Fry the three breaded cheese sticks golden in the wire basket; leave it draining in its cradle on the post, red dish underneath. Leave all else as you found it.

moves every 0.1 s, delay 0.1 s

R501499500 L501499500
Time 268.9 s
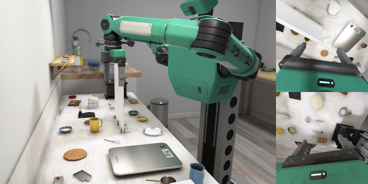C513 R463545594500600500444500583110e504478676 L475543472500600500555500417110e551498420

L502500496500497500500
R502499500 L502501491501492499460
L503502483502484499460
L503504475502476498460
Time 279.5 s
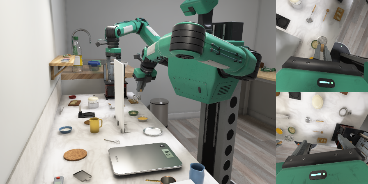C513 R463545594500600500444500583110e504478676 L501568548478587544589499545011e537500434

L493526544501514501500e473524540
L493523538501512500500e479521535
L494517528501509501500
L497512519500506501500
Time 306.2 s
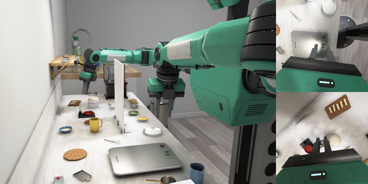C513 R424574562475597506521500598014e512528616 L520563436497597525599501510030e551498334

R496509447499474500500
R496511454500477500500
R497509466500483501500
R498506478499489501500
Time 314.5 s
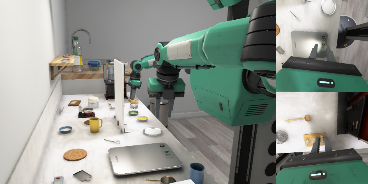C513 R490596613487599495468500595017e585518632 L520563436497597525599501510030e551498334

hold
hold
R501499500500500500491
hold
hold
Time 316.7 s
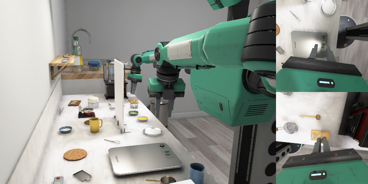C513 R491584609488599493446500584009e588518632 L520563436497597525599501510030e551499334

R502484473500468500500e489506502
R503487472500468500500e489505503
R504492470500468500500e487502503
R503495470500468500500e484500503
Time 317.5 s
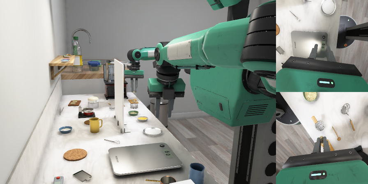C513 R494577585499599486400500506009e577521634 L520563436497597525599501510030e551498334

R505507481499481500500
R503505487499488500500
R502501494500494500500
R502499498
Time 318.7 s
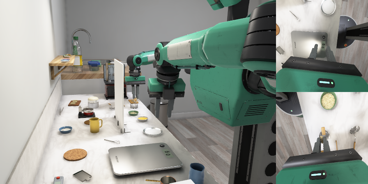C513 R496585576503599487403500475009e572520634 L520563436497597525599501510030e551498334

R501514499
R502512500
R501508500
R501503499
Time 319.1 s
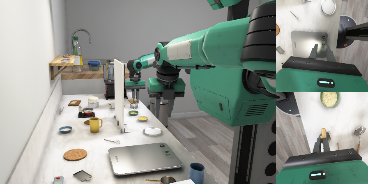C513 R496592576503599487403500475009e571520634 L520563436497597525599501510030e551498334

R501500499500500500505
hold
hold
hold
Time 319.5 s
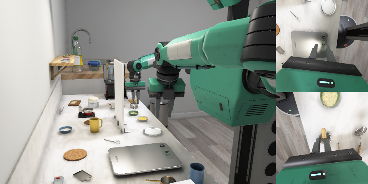C513 R496592576503599487403500475014e570520634 L520563436497597525599501510030e551498334

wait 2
R501491499e503504501
R501483499
R500476500500501500500
R500474501500503500500
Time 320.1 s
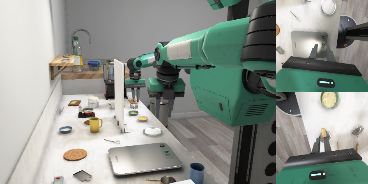C513 R496588576503599486403500475014e571521634 L520563436497597525599501510030e551498334

R500479503501509500500
R500486506502515500503
R499489509504522500500
R498489512505528500500e505500500
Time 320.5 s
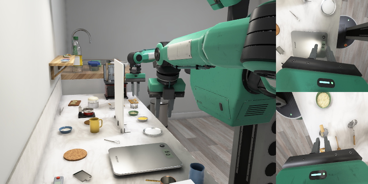C513 R496580578501599488400500491017e573520634 L520563436497597525599501510030e551498334

R498489514505532500500e505502500
R499491516505533499500
R500494516505534498500
R501497516505534497500
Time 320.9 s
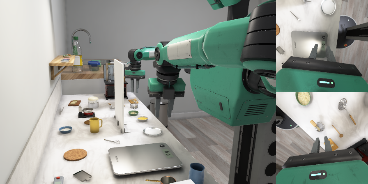C513 R494576585498600495407500537017e576520634 L520563436497597525599501510030e550498334

R501499516505534497500
R501503516504534496500e494499500
R501506516504534496500e495502501
R501508514503533496500
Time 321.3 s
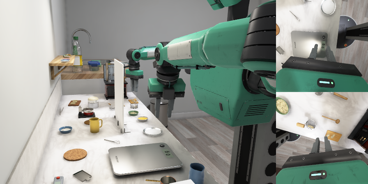C513 R494577592503600502437500577017e575518634 L520563436497597525599501510030e550499334

R501509514502534496500
R501511512502534495500
R501511511502531496500
R501510509501527497500
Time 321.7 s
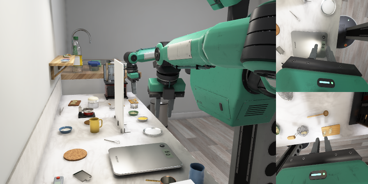C513 R494582597510599502481500598017e573518634 L520563436497597525599501510030e551499334

R501506507500520498500
R501503504500513498500e498503501
R501501502500507499500
hold
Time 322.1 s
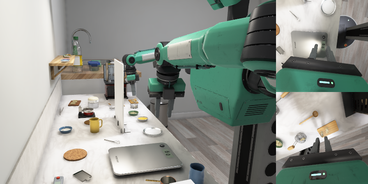C513 R493584600514599499508500600017e572518634 L520563436497597525599501510030e551498334

hold
hold
R502504498500500500500
R502509498500501500500
R502513498500502500500
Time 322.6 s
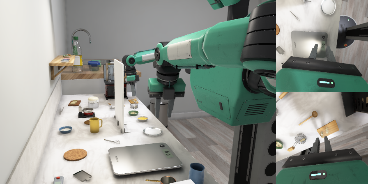C513 R494586600514599499509500600017e572518634 L520563436497597525599501510030e550498334

R503515498500502500500
R504516498
R503515498
R503512499
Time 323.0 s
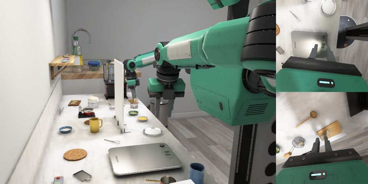C513 R494593600514599499511500599017e571518634 L520563436497597525599501510030e550498334

R502508499
R502503499
hold
hold
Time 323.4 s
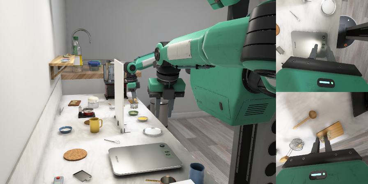C513 R495596600514599499511500599017e570517634 L520563436497597525599501510030e550498334

R501499500500500500491
hold
hold
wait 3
R500492499
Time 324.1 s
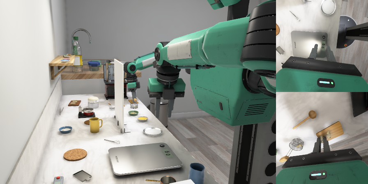C513 R495596600514599499511500599009e570517634 L520563436497597525599501510030e550498334

R499485499500501501500
R498480498500505501500e504503500
R498478497500510500500e501505500
R499479494500516499500
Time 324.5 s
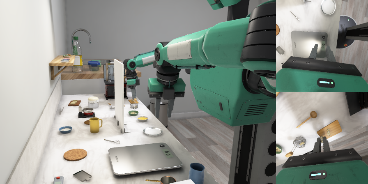C513 R494590599513599498516500599009e571517634 L520563436497597525599501510030e550498334

R499481491500522499500
R498484486500528499500
R497485482499530499500
R497487478499531498500
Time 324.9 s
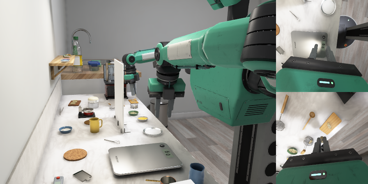C513 R493583595513599493548500588009e571518634 L520563436497597525599501510030e550498334

R497489476499532498500e494505501
R496493474499532500500
R497496473500532501500
R498500475502528501500
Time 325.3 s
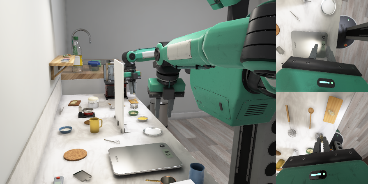C513 R492579585510599486582500557009e570519634 L520563436497597525599501510030e550498334

R498502477503524501500
R499502482502518501500
R501501488501512501500
R501500494500506501500
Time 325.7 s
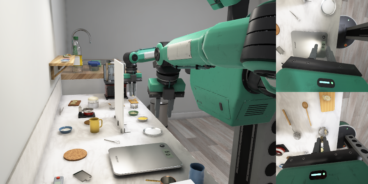C513 R491580576504599487596500528009e567519634 L520563436497597525599501510030e550498334

R501499497500502500500
hold
hold
R501499500
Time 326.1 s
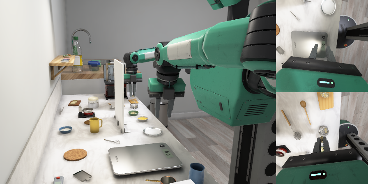C513 R491580575504599487597500525009e566519634 L520563436497597525599501510030e550498334

hold
R501500500
R501504500
R501509499
R501513499
R500516499
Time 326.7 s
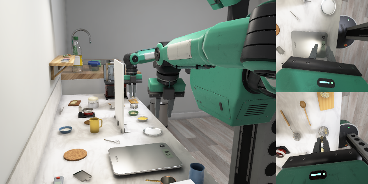C513 R491583575504599487597500525009e566519634 L520563436497597525599501510030e550498334

R501516500
R501515500
R501512499
R502509499e497504500
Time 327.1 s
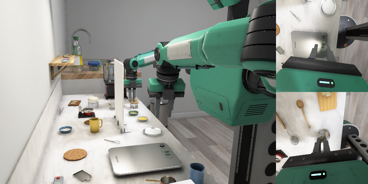C513 R491590575504599487597500525009e565518634 L520563436497597525599501510030e550498334

hold
R501500500500500501505
hold
R501499499500500500500
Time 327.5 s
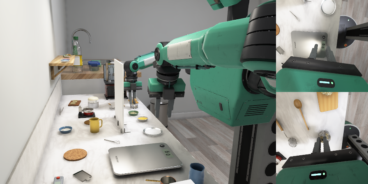C513 R491592575503599487597500525014e565519634 L520563436497597525599501510030e551498334

R501498499
hold
hold
hold
R501492499
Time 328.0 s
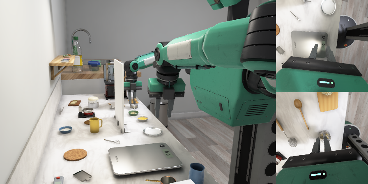C513 R491592575503599487597500525014e564519634 L520563436497597525599501510030e551498334

R501484499
R501476500
R500473501500498500500
R500476505500493500500
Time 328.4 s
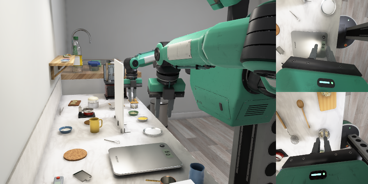C513 R491587575503599487597500525014e566519634 L520563436497597525599501510030e551498334

R500481510500486500503
R501484516500479500500
R501486521500473500500e502504500
R502492525500470500500
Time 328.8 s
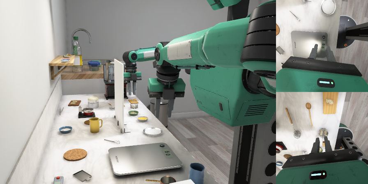C513 R491578579506599487590500543017e567519634 L520563436497597525599501510030e551498334

R503497527499468500500
R503502528500467499500
R503505528500467500500
R502509527500467500500
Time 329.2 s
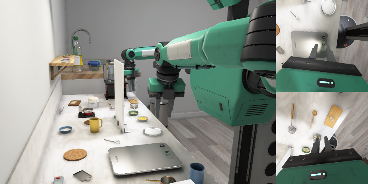C513 R491576591511599491562500579017e570519634 L520563436497597525599501510030e551498334

R502512527501467500500e500501500
R501513523501470500500e498501500
R500512519500474501500e499502500
R501509514500481501500
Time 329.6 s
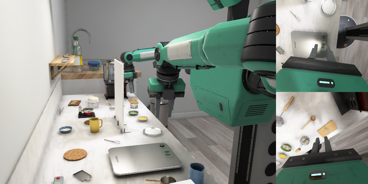C513 R491582602514599497520500598017e570519634 L520563436497597525599501510030e551499334

R501506509500488501500
R501503504501494500500
hold
hold
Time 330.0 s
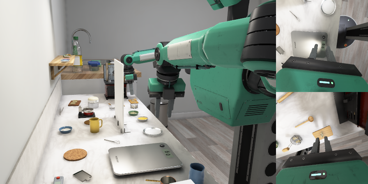C513 R490585607514599500500500600017e571519634 L520563436497597525599501510030e551498334

R501498499500500500500
hold
hold
R502506499500499501500
R503513499
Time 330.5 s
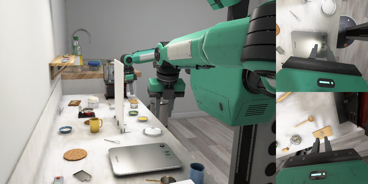C513 R490585607514599500499500600017e570519634 L520563436497597525599501510030e551498334

R504518499500499500500
R504519499500499500500
R504517500
R503512500
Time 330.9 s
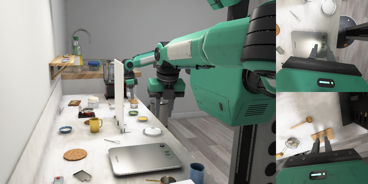C513 R491593606514599500497500600017e570518634 L520563436497597525599501510030e551498334

R502506499
hold
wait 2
R501499500500500500491
hold
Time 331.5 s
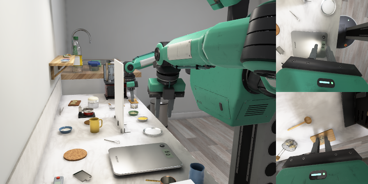C513 R492596606514599500497500600017e570518634 L520563436497597525599501510030e551498334

hold
hold
hold
hold
R500491499
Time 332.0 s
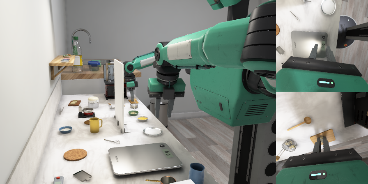C513 R492596607514599500497500600009e570518634 L520563436497597525599501510030e551498334

R499482499500501500500
R498477496500506500500
R499477493500512500500
R500477488501519500500e500503500
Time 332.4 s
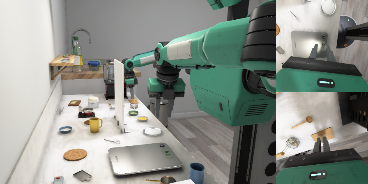C513 R491590606514599499501500600009e570518634 L520563436497597525599501510030e551498334

R501478484501526500500e500504500
R501479480500531500500e500503500
R501481477500533500500e499501500
R502485473500534500500e501502501
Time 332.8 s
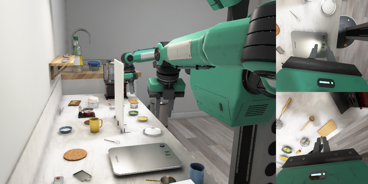C513 R491581600513599495535500593009e571519634 L520563436497597525599501510030e551499334

R503489470500534500500
R503494468500534500500
R503500468500534500500
R502504470500532500500
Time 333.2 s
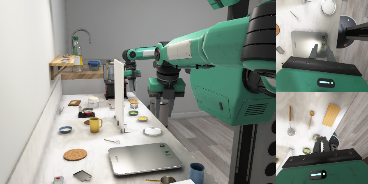C513 R492577588509599490576500565009e571519634 L520563436497597525599501510030e550498334

R502506474500528500500
R501505481500520500500e495504501
R501504487500514501500
R501502493
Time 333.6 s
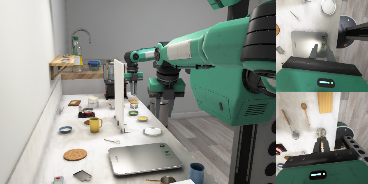C513 R493579577505599488595499531009e569519634 L520563436497597525599501510030e550498334

R501500497499502500500
R501499499
R501499500500500500500
hold
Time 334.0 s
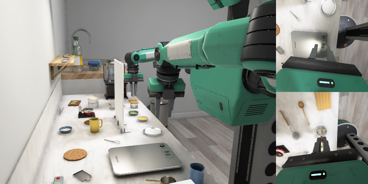C513 R493580576504599486597500525009e569519634 L520563436497597525599501510030e550498334

hold
R501504500
R502511500
R502517500
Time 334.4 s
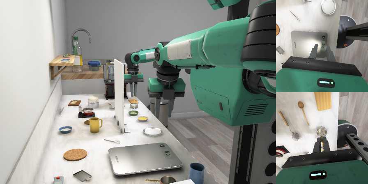C513 R493582576504599487597500525009e569519634 L520563436497597525599501510030e550498334

R502519500
R502520500
R502519500
R501515499500500501500
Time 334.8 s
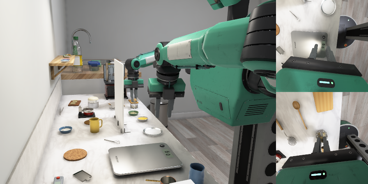C513 R494590576504599487597499525009e568518634 L520563436497597525599501510030e550498334

R501510499
R501505499
R501501499500500500505
hold
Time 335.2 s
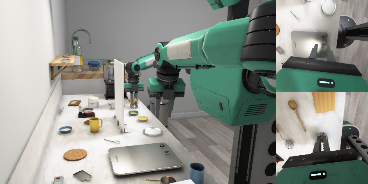C513 R494594576503599487597500525012e567518634 L520563436497597525599501510030e550498334

hold
hold
R501491500
R501482500
R501474499
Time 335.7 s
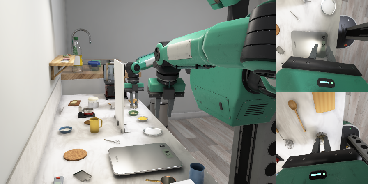C513 R493593576503599487597500525014e567518634 L520563436497597525599501510030e550498334

R501470499e505503500
R501470495496501499500e504505500
R501474491493501498520e503505501
R502482487492500498500
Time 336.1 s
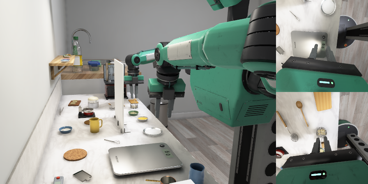C513 R494582575504599484597500524014e570519634 L520563436497597525599501510030e551499334

R504489487493500498500
R503495491496500499500
hold
hold
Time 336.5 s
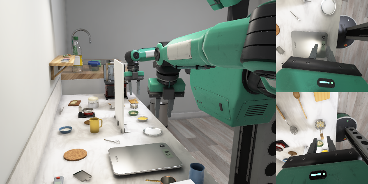C513 R495577571507597475597500524034e570519634 L520563436497597525599501510030e551499334

hold
R502499500501495501500
R502499500502488501500
R502499500503480501500
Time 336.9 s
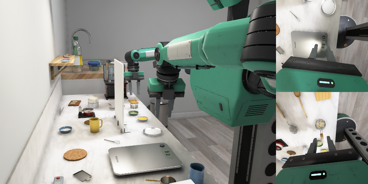C513 R495577571507597476596500529034e570519634 L520563436497597525599501510030e551499334

R501499501503474502500
R502499502504470502500
R502499501505467503500
R501499501504465504500e487505500
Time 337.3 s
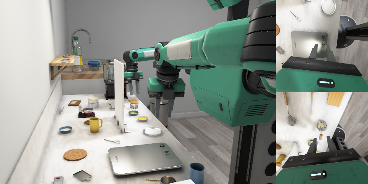C513 R495577572512598485577500564034e565520634 L520563436497597525599501510030e551499334

R501499501503466504500
R501499501503466505500
R501499501503466506500
R500499501502465506500
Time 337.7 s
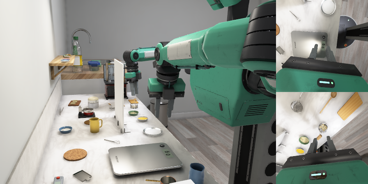C513 R495577572510599496536500593034e561521634 L520563436497597525599501510030e551498334

R500499500501465506500
R499499500500466506500e504503500
R499499500500465506500
R500499499499465506500
